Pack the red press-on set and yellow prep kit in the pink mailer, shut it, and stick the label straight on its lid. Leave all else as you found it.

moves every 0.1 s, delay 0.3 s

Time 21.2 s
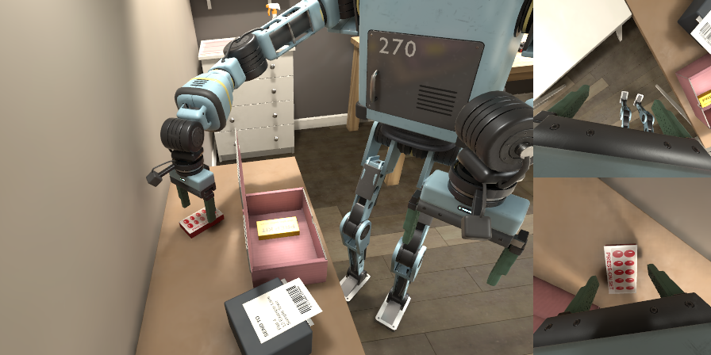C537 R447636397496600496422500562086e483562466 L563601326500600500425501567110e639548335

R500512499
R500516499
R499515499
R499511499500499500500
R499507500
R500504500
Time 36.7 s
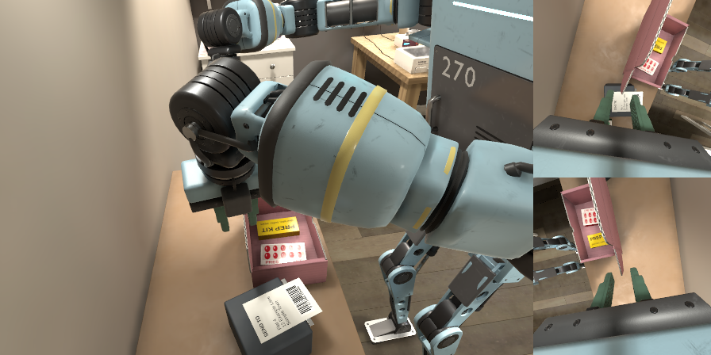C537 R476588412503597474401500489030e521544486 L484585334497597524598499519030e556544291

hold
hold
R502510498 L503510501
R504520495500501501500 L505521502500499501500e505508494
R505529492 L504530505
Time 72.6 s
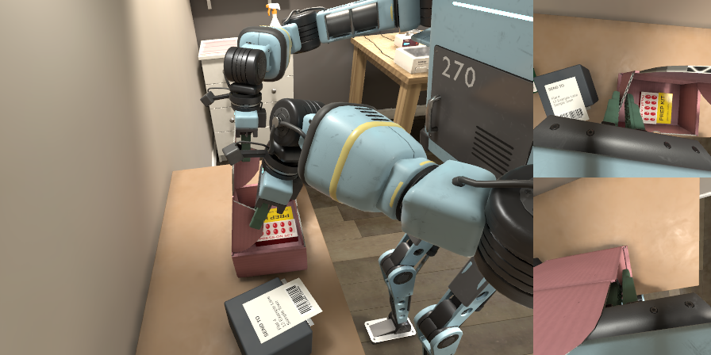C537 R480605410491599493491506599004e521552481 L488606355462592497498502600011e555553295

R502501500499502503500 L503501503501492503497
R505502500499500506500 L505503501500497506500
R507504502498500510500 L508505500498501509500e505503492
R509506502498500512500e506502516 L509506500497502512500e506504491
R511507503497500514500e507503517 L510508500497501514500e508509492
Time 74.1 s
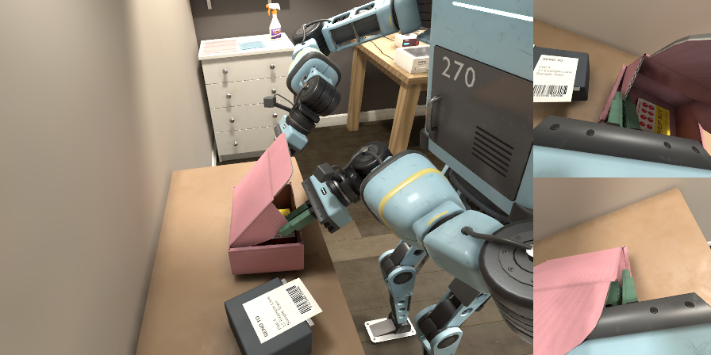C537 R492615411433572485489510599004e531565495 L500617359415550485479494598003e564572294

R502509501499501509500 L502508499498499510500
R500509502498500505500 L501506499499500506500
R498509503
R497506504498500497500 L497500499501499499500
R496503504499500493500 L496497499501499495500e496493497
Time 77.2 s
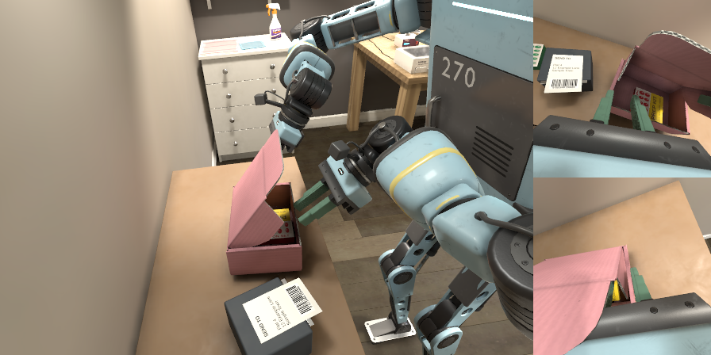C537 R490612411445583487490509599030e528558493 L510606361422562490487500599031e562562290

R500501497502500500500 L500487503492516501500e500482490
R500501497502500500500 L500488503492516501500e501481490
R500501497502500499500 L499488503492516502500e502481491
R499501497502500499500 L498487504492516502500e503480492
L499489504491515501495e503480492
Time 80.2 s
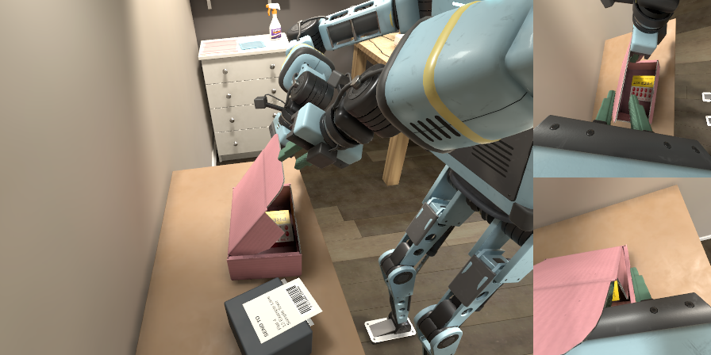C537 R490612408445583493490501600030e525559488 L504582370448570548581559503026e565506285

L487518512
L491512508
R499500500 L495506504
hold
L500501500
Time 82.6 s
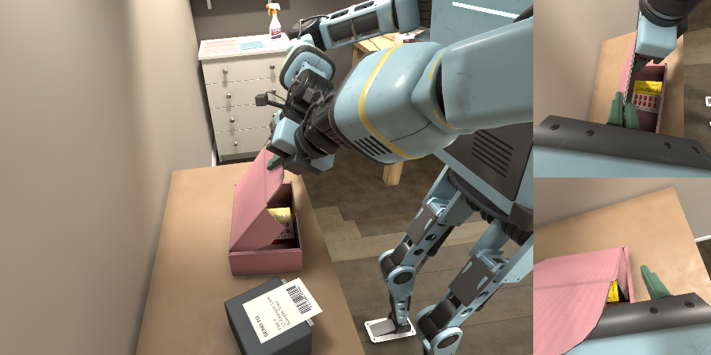C537 R490612411445583494490500599064e526558491 L497592381449570549582558502003e555514294

hold
hold
R498501508496501499532
hold
hold
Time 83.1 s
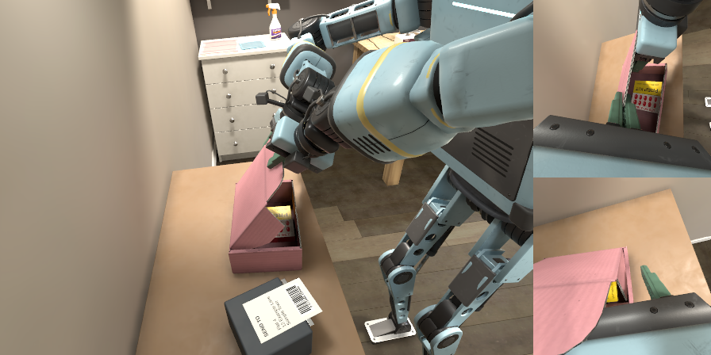C537 R490612412445583495489499599064e526558491 L497592381449570550582557502002e555514295

hold
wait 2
R497501508495500499500
R497502507494499499500 L498502486
R498501507493498499500
R498501506492498499500 L498501485
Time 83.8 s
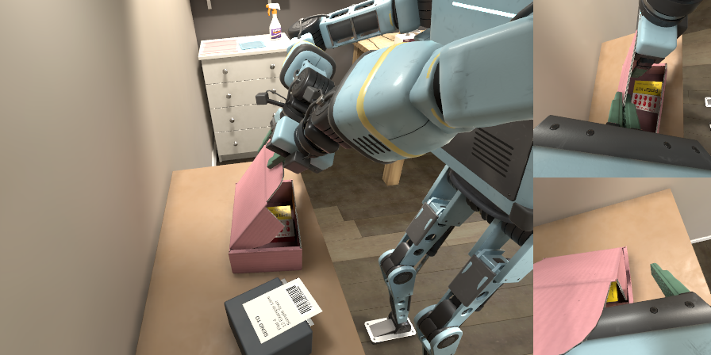C537 R491612412445583496490498599096e526558491 L497592381449570550582557502003e555514295

R498500506491498499500
R498501506490498499500 L497502484
R499501507490497499500 L497502484
R499501507490497499500 L497502484
R499501506489497498500 L497502484
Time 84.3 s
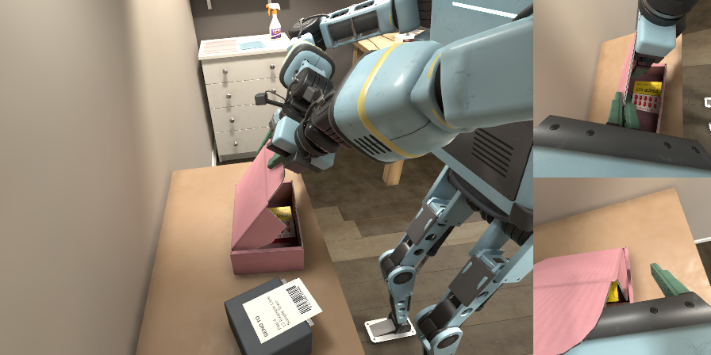C537 R490612412445583492487501599096e527558492 L497591381449570550582557503003e555514294

R499501507489497498500 L497502484
R499501507489497499500 L497502483
R499501506490497499500
R499501507490497499500
L497502485
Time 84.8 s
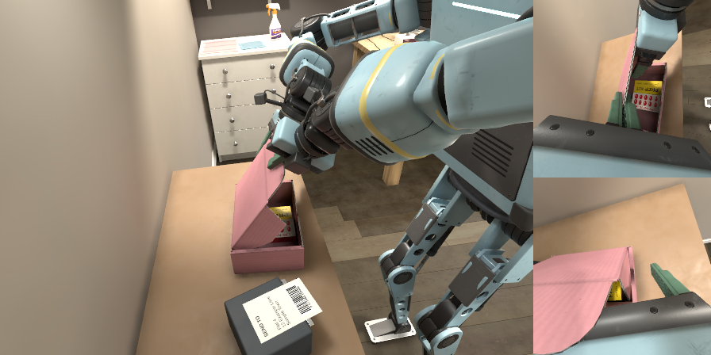C537 R490612411446583485483507598096e528558495 L497591380449570550582557503003e556514293

hold
hold
R498501508492501498500
R498501508491503498500
R498501509492505499500
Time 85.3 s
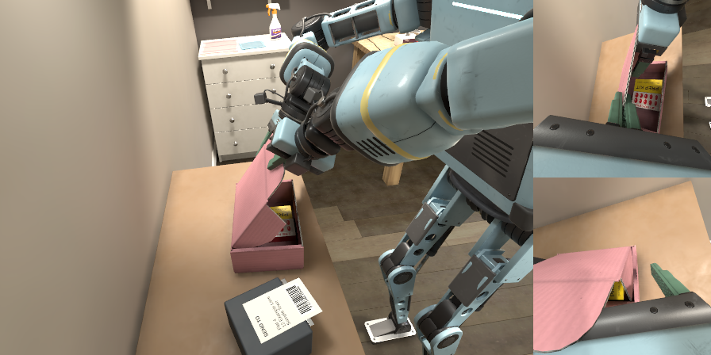C537 R491612410447583481481510598096e529558496 L497591380449570550582557502003e556514293

R498501511495506499500e506497512
R498501515499507499500
R497501519503508500500
R496502521506509500500
R496501521507510501500
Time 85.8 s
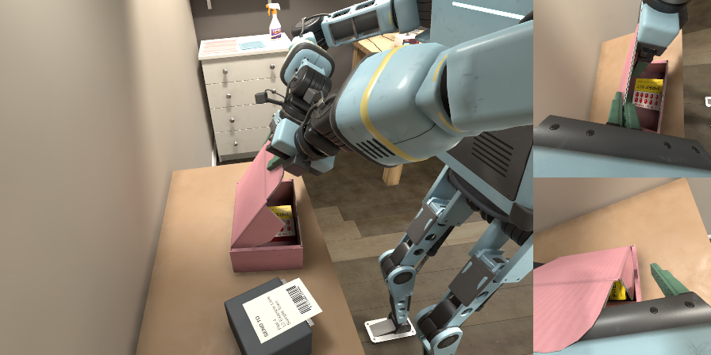C537 R491612411446583486488510599096e528558495 L497591379449570550582558502003e556514293

R496501520506510501500
R496502518504509500500 L498502486
R496502515
L499502486
R497503507493501499500
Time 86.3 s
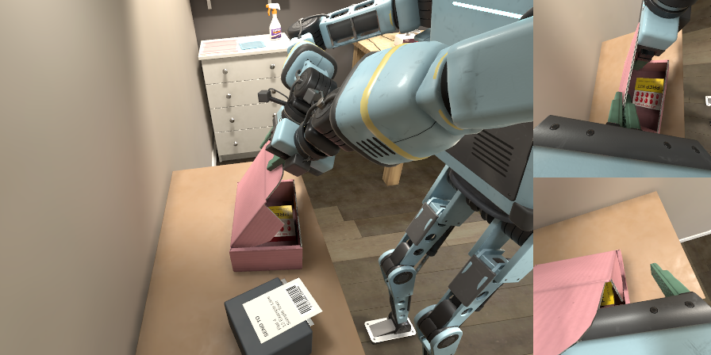C537 R491611417444582506499492600096e525558489 L497592379449570550581558502003e556514293

R497504503488498498500
R497504499485495498500
R497503498483494498500 L498502486
R498502497482494498500 L498502486
R500500492483493498500
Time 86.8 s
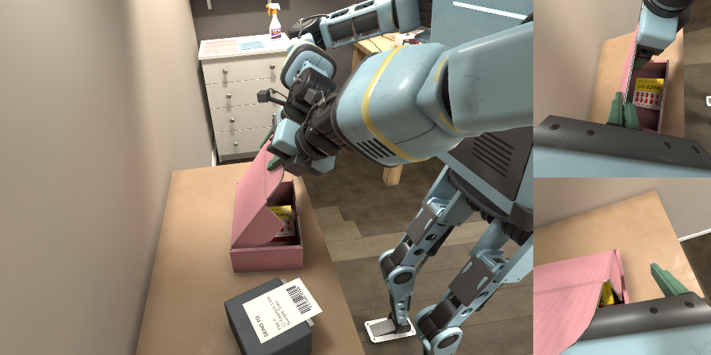C537 R491611415445583500496497600096e526558491 L497592379449570549581558502003e556514293

R500499493488494499500 L501500499
R500500495492496500500
hold
hold
R500499499
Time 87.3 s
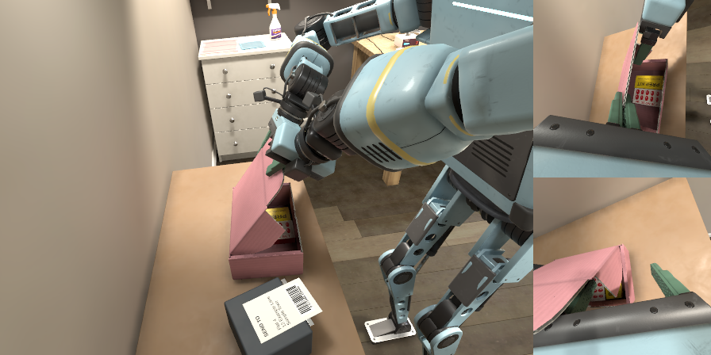C537 R490612413447582477486519597096e532559501 L496592375448571548582558504003e557514291

hold
R501499500
R508494502e500494503
R516488506
R521483511
R522483517500500499464
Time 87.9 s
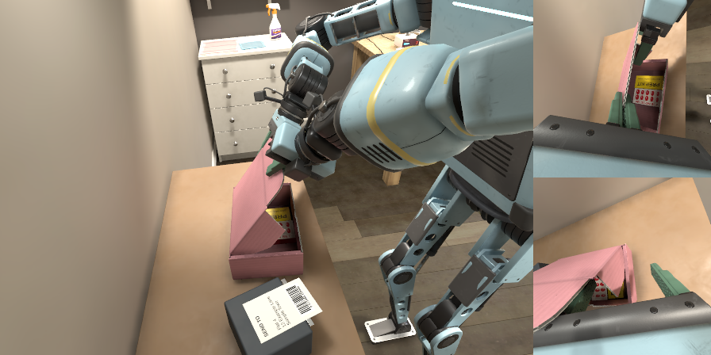C537 R492611413447581476486520597096e532558502 L496592375448571548582558504002e557514291

R514487528
R505492538
R499497540498497499500
R496500534496492497500
R489504520494489495500
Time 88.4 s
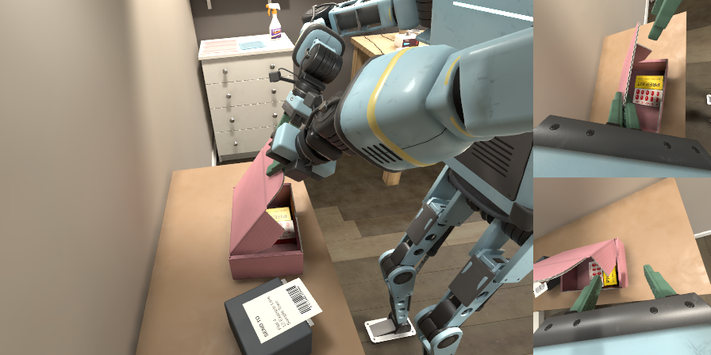C537 R500603425448582475486520597060e541552515 L496592375448571548582558504002e557514291

R481507505492487494460
R474511492491485494460
R471515484491485494460e483502487
R469517479491485494463
R468518477491485495500 L500500500500500500520
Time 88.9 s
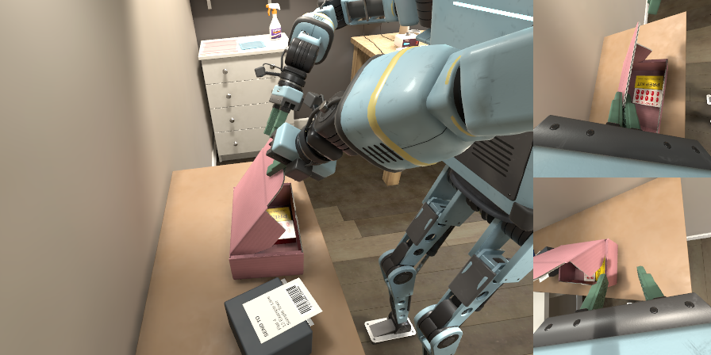C537 R493606434462581456469534589037e550547524 L496592375448571548582558504002e557514291

R468518478491485495500
R469518479491485494500 L500500501
R471517481492486495500
R472516482492487496500
R477514482493489496500 L499500502
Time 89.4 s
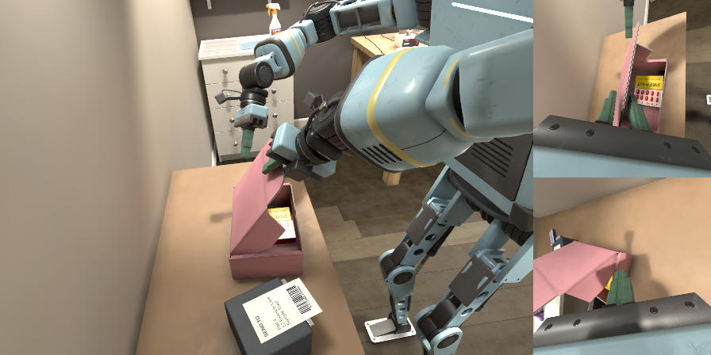C537 R475616422486575435451552570000e536555509 L496592376448571548582558504022e557514291

R483514482494490496500 L499499507500500499500
R486515482494491497500 L499498510500500498500
R489515483495493497500 L498497513500500498500
R495514483496494498500 L497496517500500498500e493490519
R498510486497495499500 L496495520500500498500e492489522
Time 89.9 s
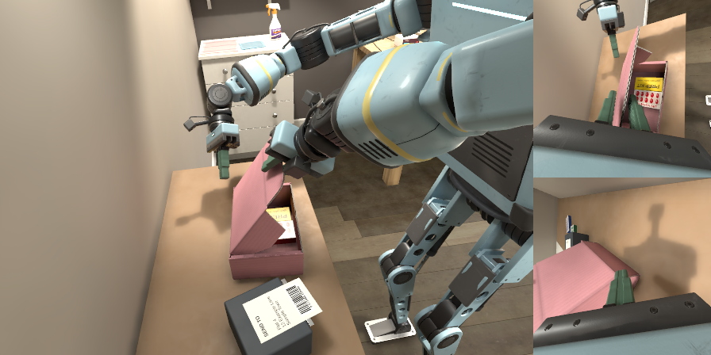C537 R463624412507565425443565551000e527566484 L496591378449571548582556504022e556513294

R500506494 L497495521500500498500e493490522
L497497521500500497500
L497495521
L497497520500500498500
L497496518500500497500
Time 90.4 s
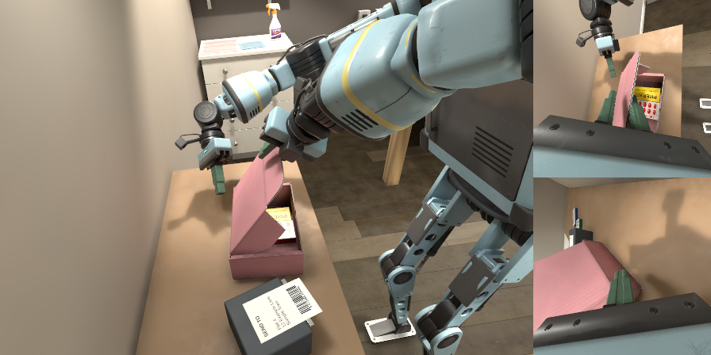C537 R462628407514562422441568543000e524569470 L494589389452573548585553504022e552507305

L498496514
L499498508
hold
R500500499
hold
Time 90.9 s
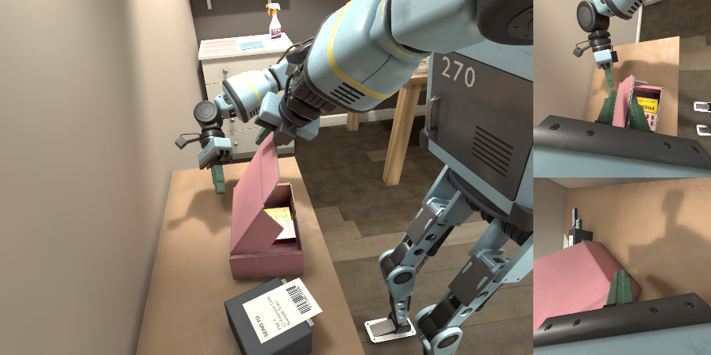C537 R462628407514562423441568544000e524569470 L493587397455575548587550503022e550504314

hold
R502506496 L502501499500500501489
R504512492 L503501499500499502500
R506516490 L503501498500499502500
R506516490 L503500499500500502500
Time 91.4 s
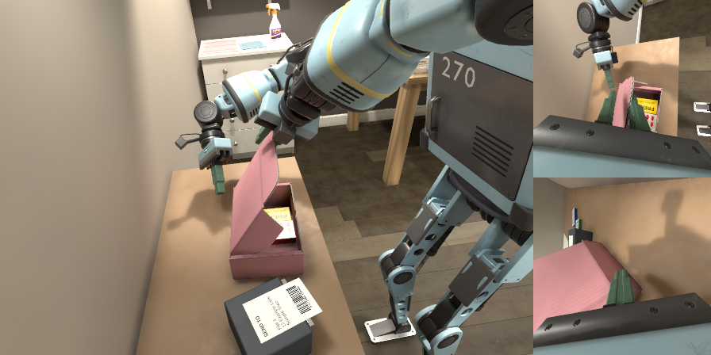C537 R462629406514562423441568544000e524569469 L493587397454575548586551504017e550505314

R505513492 L503500499500500502500
R504508495 L503501499500500503500
R504506496 L502502499499500507500
R504506497 L501502500499500512500
R503504498 L500502500499500515500
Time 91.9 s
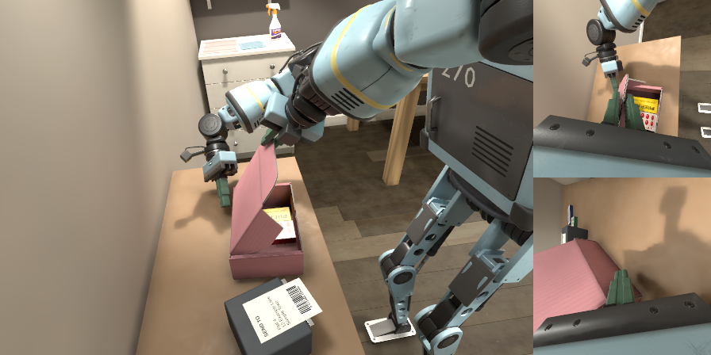C537 R465636401514562423441568544000e525573465 L495588396450573547584554504011e550509310

L500501500499500517500
L500502500499500518500
L499503501500500519500e499532493
L498503501500500518500
L499504500499500518497
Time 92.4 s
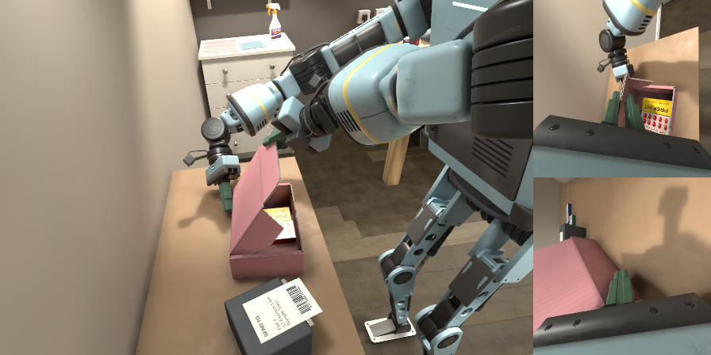C537 R466638401514562423441568544000e526574465 L495589396432557546565576503012e549524303

L499505500498500518508
L498507499498500518500
L498508499499500518500
L498509500499500518500e502529505
L498510500498499519500e502527507
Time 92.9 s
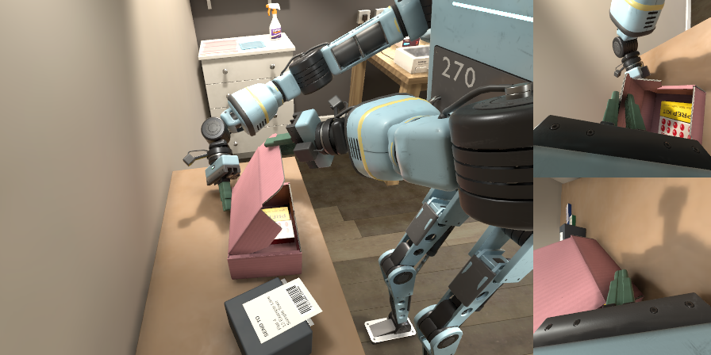C537 R466638401514562423441568544000e526574466 L495590396417532546537593502014e550540301

L498510500498499519500e503527508
R501500499 L498510500499500518500e503526508
L497510500499500517500e503524509
L497509500499500518500e503522510
L497509500499500518529e503520512
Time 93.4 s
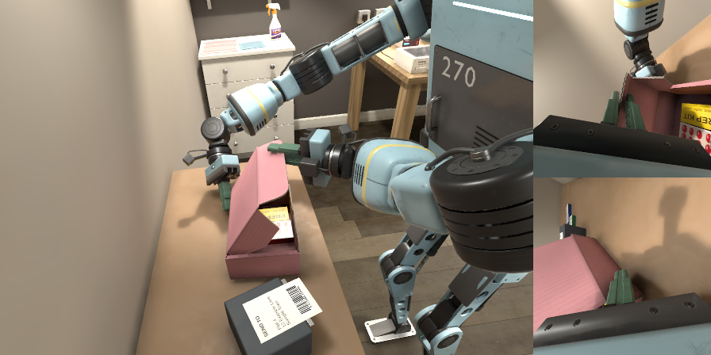C537 R466638401514562423441568544000e526573465 L496593397411502545503600500012e551554304

L497510500498500515500
L497511500498500511500
L494513499499500503500
L492516499500500495500
L490517499500499492500
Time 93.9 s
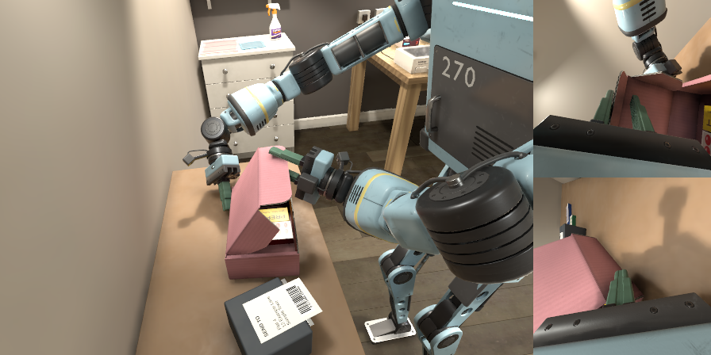C537 R466638401514562423441568544000e526573465 L495597397414477546474596499042e553564310

L489518499500499491500
L490517499500500491500
L491519499499500491500e498498503
L492518498
hold
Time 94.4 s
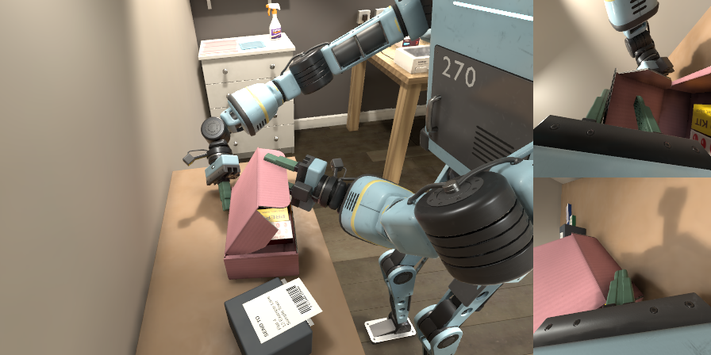C537 R466638401513562423441567544000e526573465 L492603396412484546483599501045e553566310

L494509499
L497503501499500497500
hold
L500502500
L508500501499500497500
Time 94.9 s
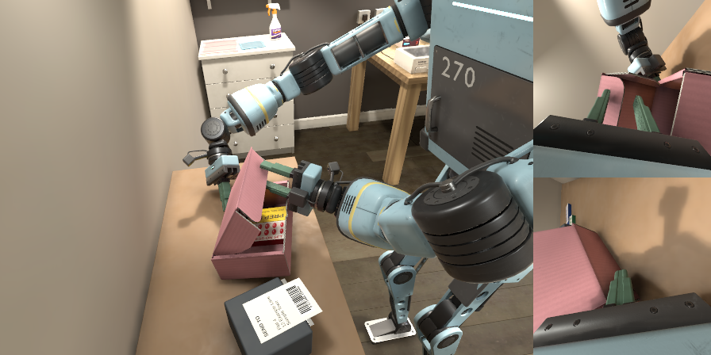C537 R466638401514562423441568544000e526574465 L490607396412489545488599500042e553566311

L519497502499500495500
L530490502499500491500e500490487
L536483502500500488500e499485485
L533481502500500487500e499483487
L525484501499500486500e498483490
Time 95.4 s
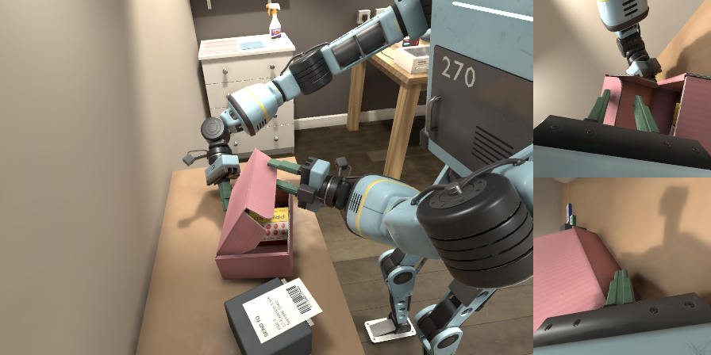C537 R466638401514562423441568544000e526574465 L498604396411496545495600500041e553564307

L513487500499499484500e496480492
R500501500500500499500 L505489500499498482500e495476494
L499488499499498481500e495472496
L495489498499498481500e495470496
L492491498499498481500e495469497
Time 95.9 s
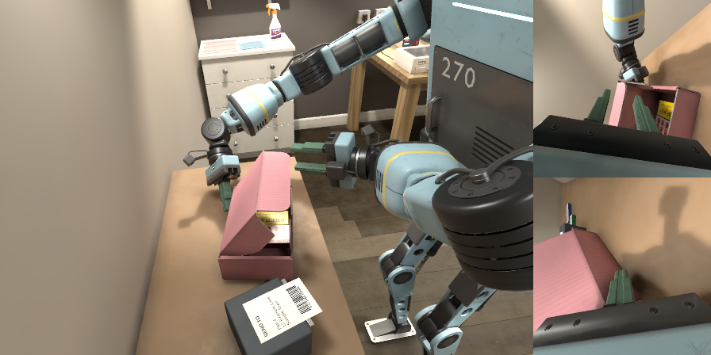C537 R466638401514562423441568544000e526574465 L509596397412521543523597500041e552554302

L490491498499498481500e496467499
L489491498499498481500
L490491498499498481500
L490491499499498481500
L490490499499498481500
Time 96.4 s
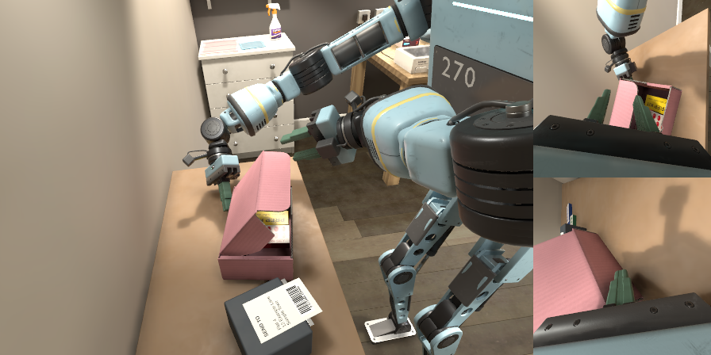C537 R466638401514562423441568544000e526573465 L505590396424551539556583500041e550537301

L490489498499498481500
L490489497499498481500
L489489498500498481500
L488489499500498481500
L488491499499497481500
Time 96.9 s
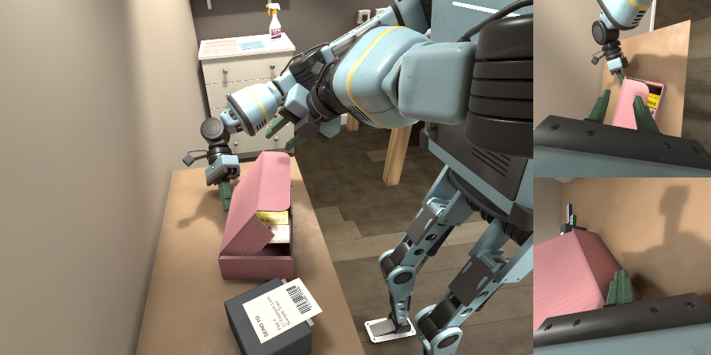C537 R466638401514562423441568544000e526573465 L499584395445576536581558501041e549520304

L489496501499498481500
L491503503500498483500
L494509504500498486500
L497507503500499492500
L500503501
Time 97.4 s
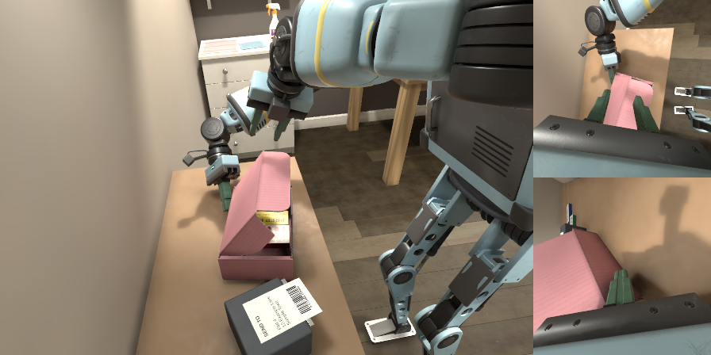C537 R466638401514562423441568544000e526573465 L493581395472590533596528505041e547519311

hold
hold
L502509500500502500500e500502499
L505519500500504500500e499507498
L507527499500505500500e499513497
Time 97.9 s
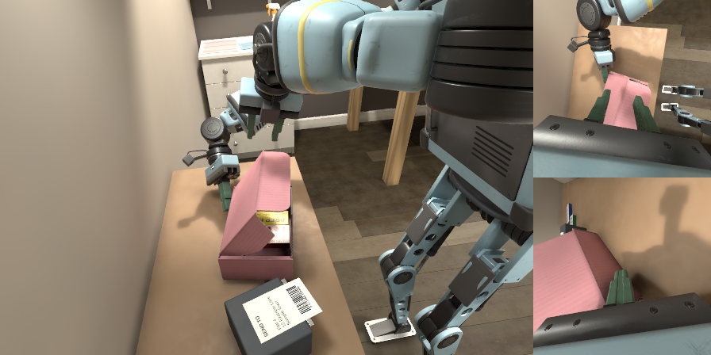C537 R466638401514562423441568544000e526573465 L492583396479592533598521505041e546521314

L507529499500506500500
L505527499500505502500
L502526500500503503500
L498523500500502504500
L496522500500500507500
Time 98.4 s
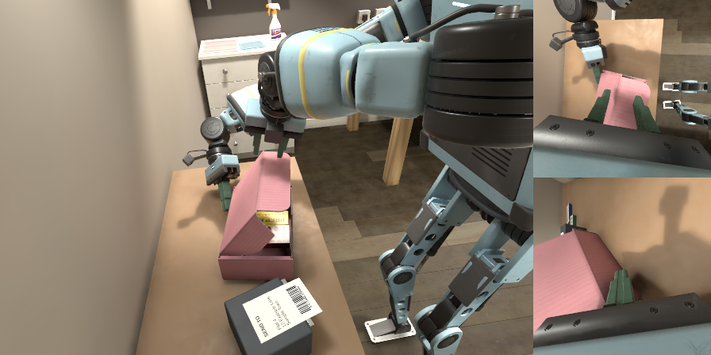C537 R466638401514562423441568544000e526573465 L495596395481592535598522496041e546528313

L498521499500499511500
L502519499500500515500e501499496
L504516498501500517500
L506513499501500517500
L507515499501500516500
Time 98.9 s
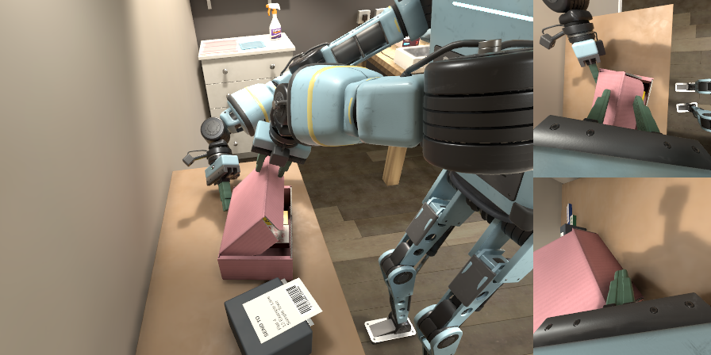C537 R466638401514562423441568544000e526573465 L495607396466587535593538495041e546531312

L507516500501500515500
L506518500501500513500
L505518500500499509500
L504515500500499500500e501509502
L502512500500500491500
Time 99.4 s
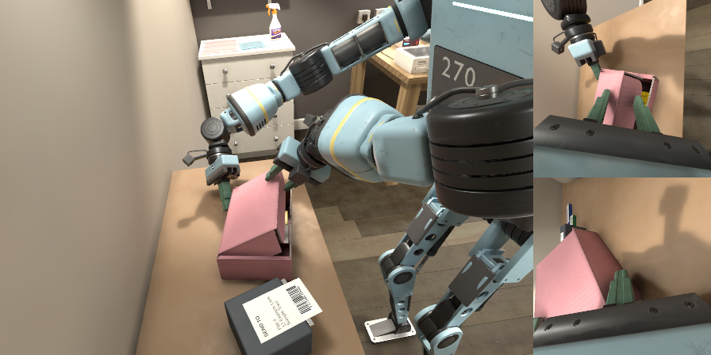C537 R466638401514562423441568544000e526573465 L499615395444574537578562495042e548543307

L500508500499500488500
L500507499499500487500
L502504499499500486500
L505502499499499484513
L508500499499499483500
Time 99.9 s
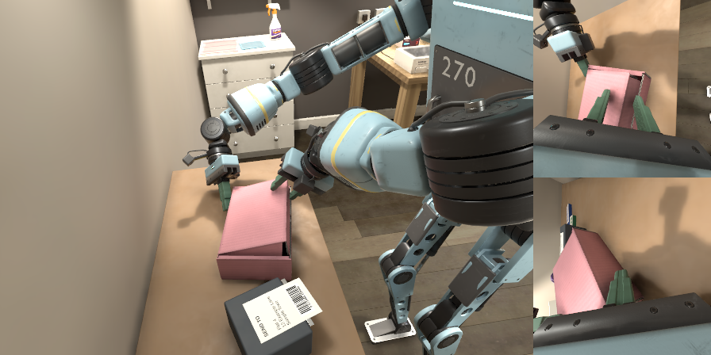C537 R466638401514562423441568544000e526573465 L501621395453580537585552495042e547541309

L508499499499500485525
L506500500500500489500
L505502501500500493500
L505508500e499502503
L504512500
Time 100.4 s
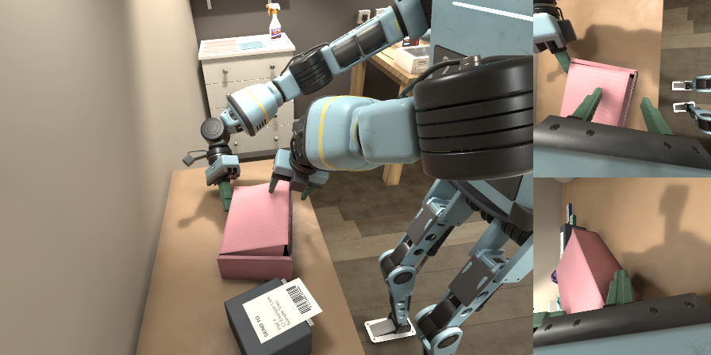C537 R466638401514562423441568544000e526573465 L505622395476590535596527495070e545535313

L503513500
L502511500
hold
L501503500500500499500
hold
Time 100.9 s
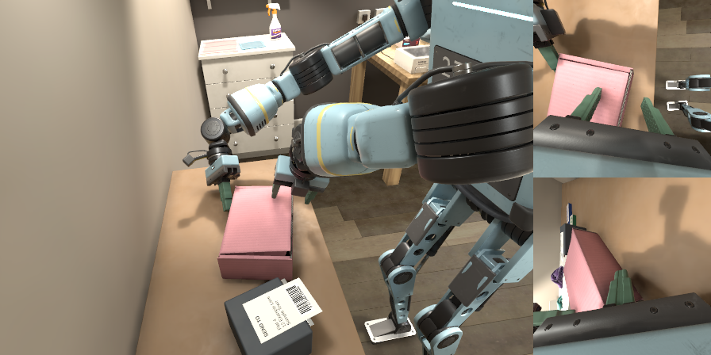C537 R466638401514562423441568544000e526573465 L506626395478591535597525495070e545537314

hold
L501503500
L501505500
L501506500
L501505500
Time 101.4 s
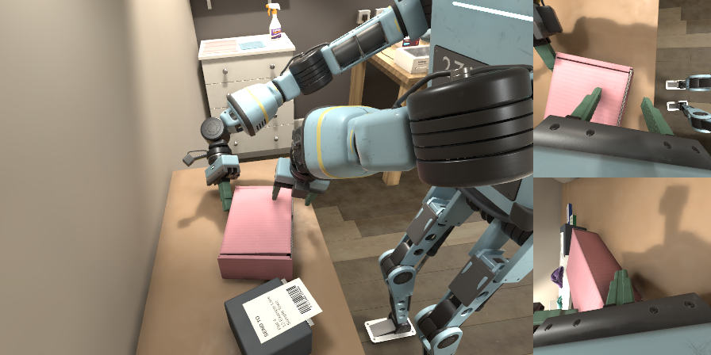C537 R466638401514562423441568544000e526573465 L506627395479591535597525495071e545538314

hold
L501502500
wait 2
L501504500
L501506500
hold
